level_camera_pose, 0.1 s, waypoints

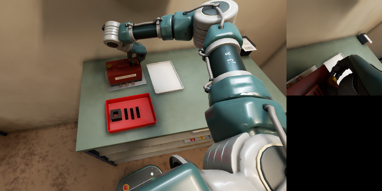R -36 484 520, -1 100 0, 78 0 63, 19, tips 14 29 124, 23 64 125, 6 63 125, -10 41 57, -22 41 51. Base. Head -24 57. Camera 601, 0 84 54, 100 0 0
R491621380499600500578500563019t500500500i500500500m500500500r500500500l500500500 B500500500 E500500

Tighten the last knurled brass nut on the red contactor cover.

R491621380500600499600500500005t502511497i500498499m500498498r500502499 B500500499 E502498
